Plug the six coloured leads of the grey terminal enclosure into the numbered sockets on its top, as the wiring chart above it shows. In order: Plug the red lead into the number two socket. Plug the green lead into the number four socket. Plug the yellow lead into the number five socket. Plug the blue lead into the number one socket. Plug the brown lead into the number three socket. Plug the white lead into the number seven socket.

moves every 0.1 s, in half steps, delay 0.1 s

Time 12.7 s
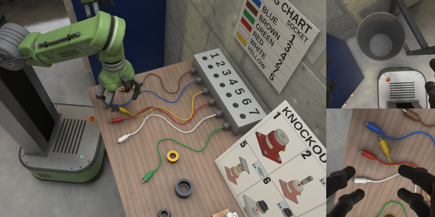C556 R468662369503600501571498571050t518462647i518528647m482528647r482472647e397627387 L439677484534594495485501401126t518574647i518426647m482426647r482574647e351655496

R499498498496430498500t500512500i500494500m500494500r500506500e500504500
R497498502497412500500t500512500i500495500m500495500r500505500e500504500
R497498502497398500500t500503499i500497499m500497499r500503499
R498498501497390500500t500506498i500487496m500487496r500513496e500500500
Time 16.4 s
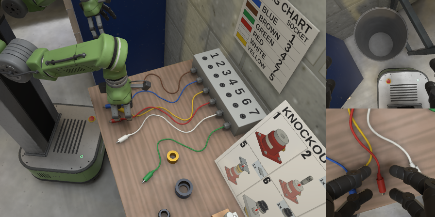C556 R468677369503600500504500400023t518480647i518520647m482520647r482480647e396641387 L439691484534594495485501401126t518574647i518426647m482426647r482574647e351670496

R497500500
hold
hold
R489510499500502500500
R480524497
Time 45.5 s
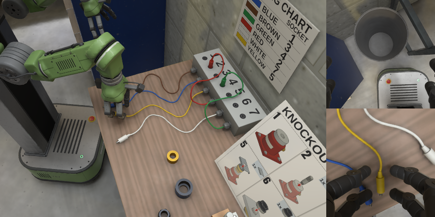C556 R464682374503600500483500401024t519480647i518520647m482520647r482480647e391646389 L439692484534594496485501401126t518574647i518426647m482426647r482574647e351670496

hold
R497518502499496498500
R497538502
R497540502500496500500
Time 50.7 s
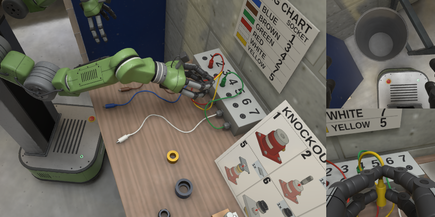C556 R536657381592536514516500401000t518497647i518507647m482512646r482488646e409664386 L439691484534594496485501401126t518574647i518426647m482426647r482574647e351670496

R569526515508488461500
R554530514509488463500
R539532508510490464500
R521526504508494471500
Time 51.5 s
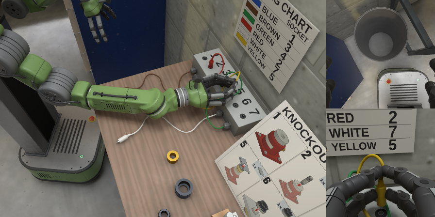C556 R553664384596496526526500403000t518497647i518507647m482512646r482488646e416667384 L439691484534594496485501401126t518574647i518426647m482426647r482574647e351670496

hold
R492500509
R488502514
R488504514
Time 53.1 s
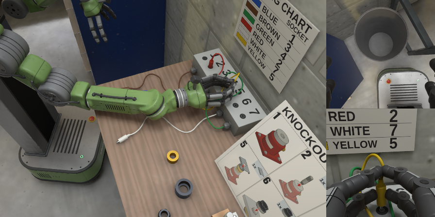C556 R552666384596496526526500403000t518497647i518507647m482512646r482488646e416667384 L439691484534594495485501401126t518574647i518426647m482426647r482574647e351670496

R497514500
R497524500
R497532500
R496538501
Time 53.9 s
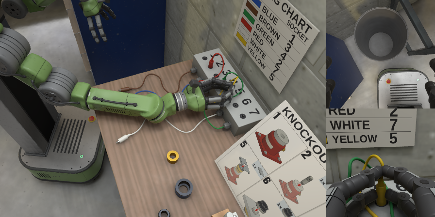C556 R552669384596493526526499403000t518497647i518507647m482512646r482488646e417667384 L439691484534594495485501401126t518574647i518426647m482426647r482574647e351670496

hold
R497520500
R497506500
R497498500
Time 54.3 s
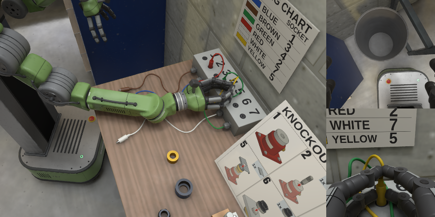C556 R552669384596495526526500403000t518497647i518507647m482512646r482488646e416667384 L439692484534594495485501401126t518574647i518426647m482426647r482574647e351670496

R496492501
R496492501
R496492501
hold
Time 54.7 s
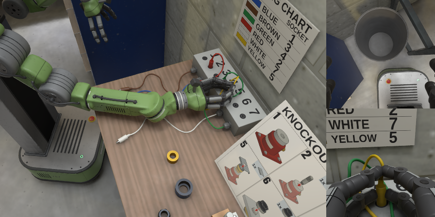C556 R552669384596496526526500403000t518497647i518507647m482512646r482489646e416668384 L439692484534594496485501401126t518574647i518426647m482426647r482574647e351670496

hold
Rt501522485i500467478m500469482r500530482
R496496501t501508494i500484490m500483492r500516492
Rt501490499i500505498m500501499r500498499
R496498501t501484500i500513500m500507501r500492501
Rt500484500i500515501m500508501r500492501
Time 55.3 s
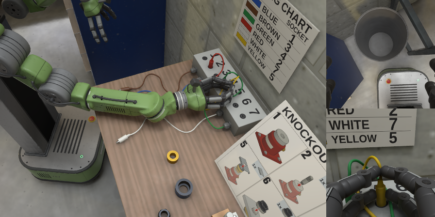C556 R552668384596496526526500403007t519488646i518511645m482515646r482485646e416668384 L439691484534594496485501401126t518574647i518426647m482426647r482574647e351670496

R494500499t500491501m500507501r500493501
R488502497t500498500i500504500m500503500r500497500
R479500496498500501500
R464496493497500510500t500501500i500499500m500499500r500501500
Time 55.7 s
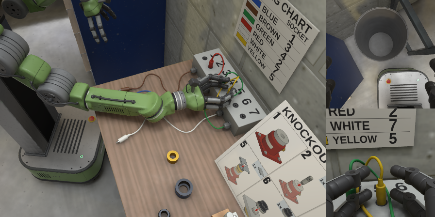C556 R550669384596496526526500403025t519479646i518521646m482521646r482480646e414669384 L439692484534594495485501401126t518574647i518426647m482426647r482574647e351670496

R447488490495500519500
R432484487492500529500
R425482485491502535500
R423482486491502537500e461504502
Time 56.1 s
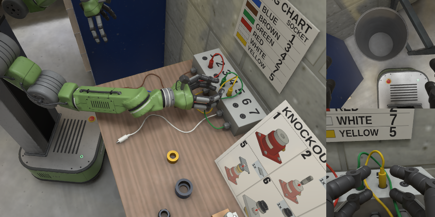C556 R537666381596515525526500403024t519480646i518520646m482520647r482480646e404671385 L439691484534594495485501401126t518574647i518426647m482426647r482574647e351670496

R423484489489502539500e481504502 Le497494500
R423486492489502539500e478494502 Le497494500
R421488493491502540500
R422492497492500539500
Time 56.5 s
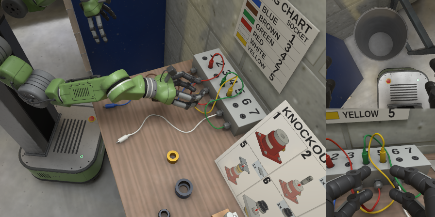C556 R523665379590539522524499403024t519480646i518520646m482520647r482480646e399671385 L439691484534594495485501401126t518574647i518426647m482426647r482574647e351670496

R422494500491500540500
R421496503491500540500
R421500506491500540500
R423504509491500540500
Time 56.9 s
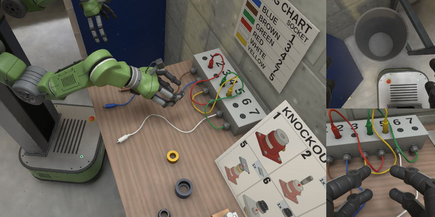C556 R504665378574566516522499403024t519480646i518520646m482520647r482480646e396666386 L439691484534594495485501401126t518574647i518426647m482426647r482574647e351670496

R425506510491500540500
R425510510491500540500
R423512512493500541500
R424516513493500541500
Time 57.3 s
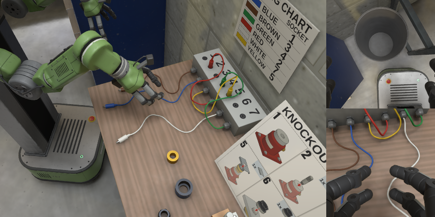C556 R488667380553584511521499402024t519480646i518520646m482520647r482480646e395661387 L439692484534594496485501401126t518574647i518426647m482426647r482574647e351670496

R427520513492500542500
R428524515492498542500
R428526515493498541500
R431532515493500541500
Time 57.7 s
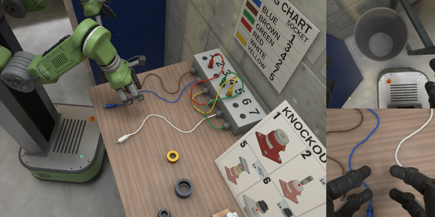C556 R472672381528596505520499402024t519480646i518520646m482520647r482480646e391654390 L439692484534594496485501401126t518574647i518426647m482426647r482574647e351670496

R435536515493500541500
R446536512494500532500
R458532507496500524500
R472524506498500514500
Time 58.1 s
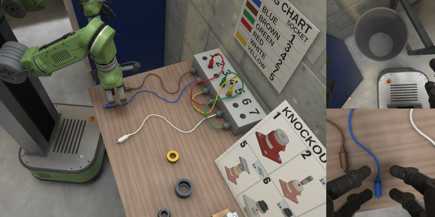C556 R460679383506600500519499402024t519480646i518520646m482520647r482480646e387647392 L439691484534594495485501401126t518574647i518426647m482426647r482574647e351670496

R484516502
R493508501
hold
hold
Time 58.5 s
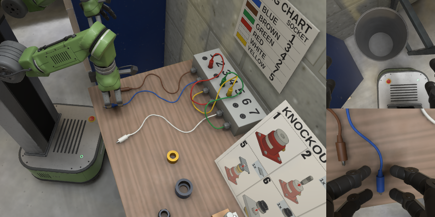C556 R458681384503600500519499402024t519480646i518520646m482520647r482480646e386648392 L439691484534594495485501401126t518574647i518426647m482426647r482574647e351670496

R498520501
R498538501
R498540501
R498528501
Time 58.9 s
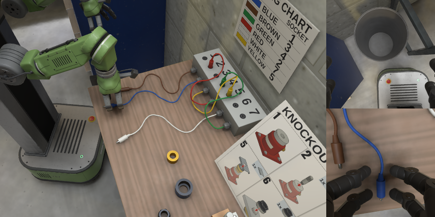C556 R458687384503600500519500402024t519480646i518520646m482520647r482480646e385652392 L439691484534594495485501401126t518574647i518426647m482426647r482574647e351670496

R497516500
R497508500
hold
hold
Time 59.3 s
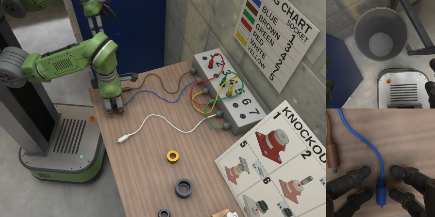C556 R458690384503600500519500402024t519480646i518520646m482520647r482481646e385654392 L439691484534594495485501401126t518574647i518426647m482426647r482574647e351670496

Rt500502500i500498500m500497500r500502500
Rt500505500i500496500m500495500r500505500
Rm500495500
Rt500505500i500496500m500495500r500505500
Rt500505500i500496500m500495500r500505500
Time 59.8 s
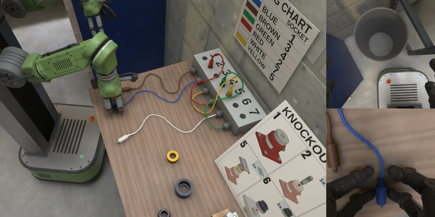C556 R458690384503600500520500402016t519485646i518517646m482516647r482484646e385654392 L439691484534594495485501401126t518574647i518426647m482426647r482574647e351670496

Rt500504500i500496500m500495500r500505500
R500502500t500505500i500496500m500500499r500500499
Rt500505500i500496500m500500499r500500499
Rt500505500i500496500
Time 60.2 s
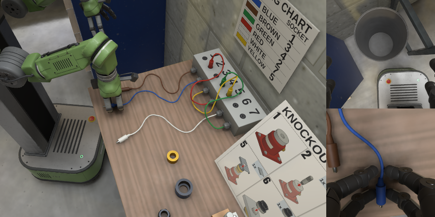C556 R458690384503600500520500402004t519492646i518512646m482514646r482486646e385654392 L439691484534594495485501401126t518574647i518426647m482426647r482574647e351670496

Rt500505500i500496500r500499500
R498500501502500499500t500505500i500496500m500501500
Rt500505500i500495500
Rt500506499i500494499
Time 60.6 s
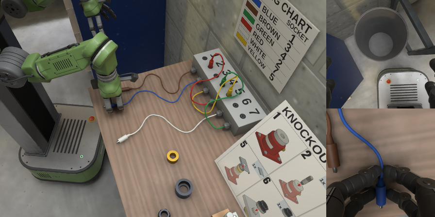C556 R458690384503600501520500402000t519495648i518511648m482515646r482485646e385654392 L439691484534594495485501401126t518574647i518426647m482426647r482574647e351670496

Rt500503499i500495499
Rt500507496i500491496m500494498r500506498
Rt500512494i500484493m500487496r500512496
Rt500515492i500480490m500483493r500516493
Rr500515494
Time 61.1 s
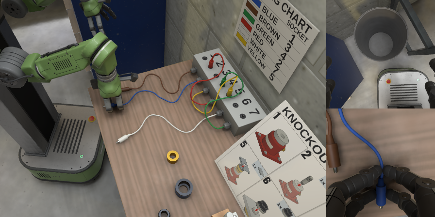C556 R458690384503600501520500402000t519495648i518510648m482513646r482487646e384654392 L439691484534594495485501401126t518574647i518426647m482426647r482574647e351670496

hold
R500498500
R500496500
R500486500
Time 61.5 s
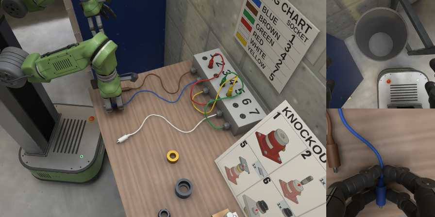C556 R458690384503600501520500402000t519495648i518510647m482513646r482487646e385654392 L439691484534594495485501401126t518574647i518426647m482426647r482574647e351670496

R501476502
R515462506501500489500
R527458512504500479500
R520468510
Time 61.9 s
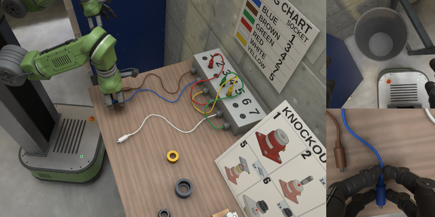C556 R462683385510599502519500402000t519495648i518510647m482513646r482487646e385652392 L439691484534594495485501401126t518574647i518426647m482426647r482574647e351670496

R508488504502500493500
hold
hold
R497498500
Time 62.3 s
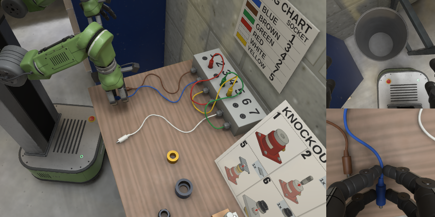C556 R463681386513599503520500402000t519495648i518510647m482513646r482487646e385652392 L439691484534594495485501401126t518574647i518426647m482426647r482574647e351670496

hold
R501494502501500494500t500521488i500471484m500476488r500523488
R508484507502498486500t500527483i500463476m500468481r500532481
R522468516504496476500t500527483i500463476m500467481r500533481
R542450528507494467500m500467480
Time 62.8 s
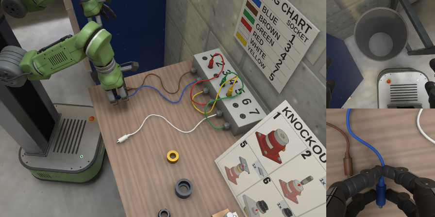C556 R464679387520598504520500402000t519497647i518507646m482512645r482488645e384654392 L439691484534594495485501401126t518574647i518426647m482426647r482574647e351670496

R557442537508494461500r500532481
R566442543509494460500
R570450545509494460500
R573456545509494460500
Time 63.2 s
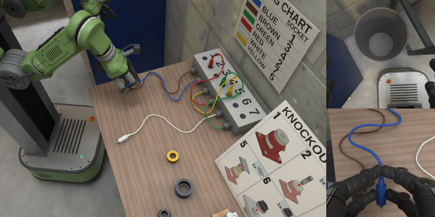C556 R478668395545589511525500403000t519496647i518507646m482512645r482488645e388658393 L439691484534594495485501401126t518574647i518426647m482426647r482574647e351670496

R574464547511494461500
R577468547512494460500e519530505
R579474547511494459500e519532505 Le500498500
R579480547511494459500e516532505 Le497492500
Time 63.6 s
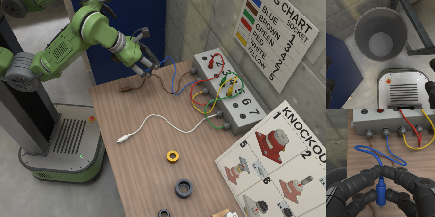C556 R494660404566572519528500404000t519496647i518507646m482512645r482488645e393663394 L439692484534594496485501401126t518574647i518426647m482426647r482574647e351670496

R582486548512494460500
R582494548514494459500
R584500546514494459500
R585508545514494459500
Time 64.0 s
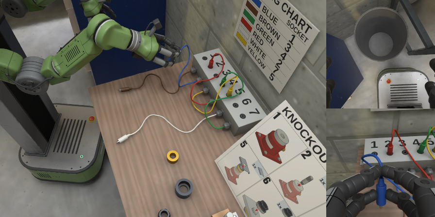C556 R512657415582549528533499405000t519496647i518507646m482512645r482488645e396668395 L439691484534594496485501401126t518574647i518426647m482426647r482574647e351669496

R583516542514494459500
R575526538514494459500
R563532532515494461500
R548534523515494461500
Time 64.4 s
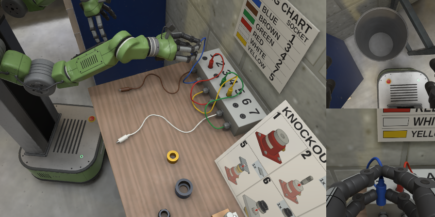C556 R530660424591522536537498407000t519496647i518507646m482512645r482488645e400672396 L439692484534594495485501401126t518574647i518426647m482426647r482574647e351669496

R531530511514496466500
R518524504512498473500
R507514499507498482500
hold
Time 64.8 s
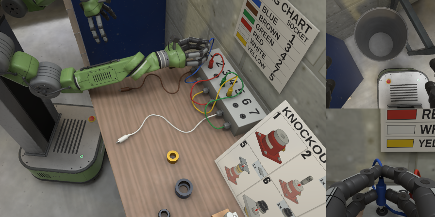C556 R536664426592499539539499408000t519496647i518507646m482512645r482488645e402675396 L439691484534594495485501401126t518574647i518426647m482426647r482574647e351669496

R497500500500500497500
hold
hold
hold
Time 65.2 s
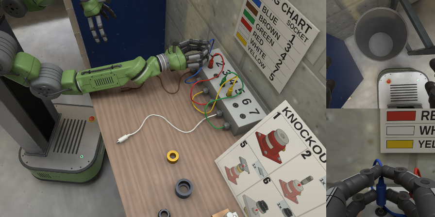C556 R536665426592496539539498408000t519496647i518507646m482512645r482488645e402675396 L439691484534594495485501401126t518574647i518426647m482426647r482574647e351669496

R497504500
R497506500499500498500
R500506500488500494500
R502502503477500490500
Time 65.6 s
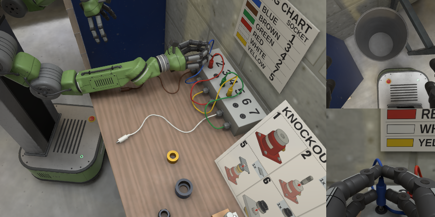C556 R536666426592496539539495408000t519496647i518507646m482512645r482488645e402676396 L439692484534594495485501401126t518574647i518426647m482426647r482574647e351669496

R505502504470502488500
R505500504467502487500
R504502502467502487500
R504502502473500488500
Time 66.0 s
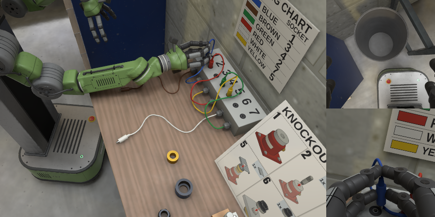C556 R538667427592497539536471412000t519496647i518507646m482512645r482488645e403675397 L439692484534594495485501401126t518574647i518426647m482426647r482574647e351669496

R500498500491500495500
R496496498508500504500
R493496498524498512500
R492494496534498514500
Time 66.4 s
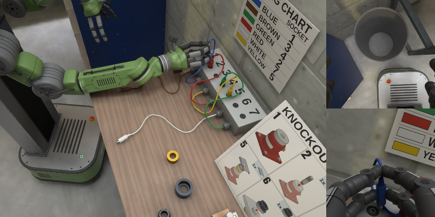C556 R538667427592497539537473411000t519496647i518507646m482512645r482488645e403675397 L439692484534594495485501401126t518574647i518426647m482426647r482574647e351669496

R489494496537498515500
R489496496534500514500
R493496498523500510500
hold
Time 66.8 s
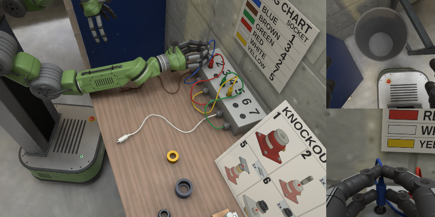C556 R536666426592497539539498408000t519496647i518507646m482512645r482488645e402675396 L439691484534594495485501401126t518574647i518426647m482426647r482574647e351669496

hold
hold
R498504501
R498508501
R498512501
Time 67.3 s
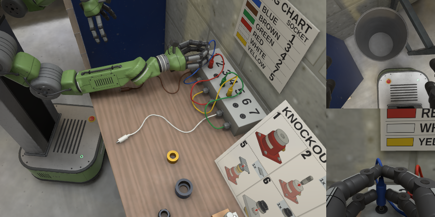C556 R536667426592497539539499408000t519496647i518507646m482512645r482488645e402676396 L439692484534594495485501401126t518574647i518426647m482426647r482574647e351669496

R497516500
R497526500
R497536500
R497540500
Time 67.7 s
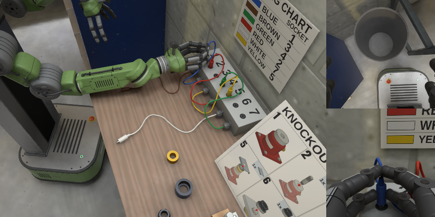C556 R536668426592495539539498408000t519496647i518507646m482513645r482489645e402676396 L439691484534594495485501401126t518574647i518426647m482426647r482574647e351669496

R496544498
R497538500
hold
hold
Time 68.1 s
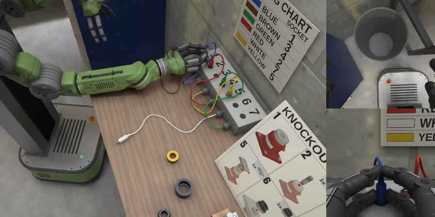C556 R536670426592494539539498408000t519496647i518507646m482513646r482489645e402676396 L439691484534594495485501401126t518574647i518426647m482426647r482574647e351669496

R497522500
R498508501
R498500501
R497494500
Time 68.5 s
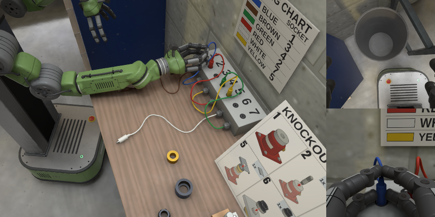C556 R536669426592495539539498408000t519496647i518507646m482513645r482489645e402676396 L439691484534594495485501401126t518574647i518426647m482426647r482574647e351669496

R497494500
R497494500
hold
hold
